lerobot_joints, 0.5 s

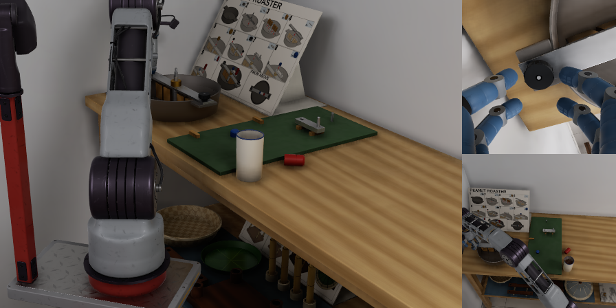R joints -17 41 54 4 85 167, 970 210 86, -2 6 -100, -87 -49 -2, 42, tips 18 -29 146, 18 29 147, -18 27 146, -18 -27 147. Torso joints 173. Camera -901 -531 656, 89 23 -38, 26 -97 2
{"j1.pos": -16.6, "j2.pos": 40.7, "j3.pos": 54.3, "j4.pos": 3.6, "j5.pos": 84.9, "j6.pos": 167.1, "grip.pos": 33, "thumb_x.pos": 18.1, "thumb_y.pos": -29.0, "thumb_z.pos": 146.5, "index_x.pos": 18.4, "index_y.pos": 28.6, "index_z.pos": 146.8, "middle_x.pos": -18.4, "middle_y.pos": 27.3, "middle_z.pos": 146.2, "ring_x.pos": -18.4, "ring_y.pos": -27.1, "ring_z.pos": 146.6, "t1.pos": 173.3}

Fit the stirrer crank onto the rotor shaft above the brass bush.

{"j1.pos": -12.4, "j2.pos": 35.5, "j3.pos": 56.6, "j4.pos": 3.1, "j5.pos": 88.7, "j6.pos": 145.3, "grip.pos": 32, "thumb_x.pos": 17.9, "thumb_y.pos": -29.0, "thumb_z.pos": 146.2, "index_x.pos": 18.4, "index_y.pos": 28.4, "index_z.pos": 146.8, "middle_x.pos": -18.4, "middle_y.pos": 28.1, "middle_z.pos": 146.0, "ring_x.pos": -18.4, "ring_y.pos": -28.0, "ring_z.pos": 146.9, "t1.pos": 173.3}
